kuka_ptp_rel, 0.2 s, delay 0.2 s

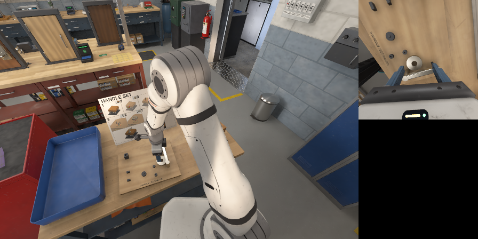R joints -38 34 123 1 23 -60, 403 273 83, 0 1 -100, 99 13 0, 74. Torso joints 598. Base. Camera 4 152 779, 68 2 -73, 3 -100 0

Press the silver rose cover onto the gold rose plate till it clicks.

PTP_REL {A1 0.26, A2 0.58, A3 0.98, A4 0.21, A5 -1.58, A6 -5.09}
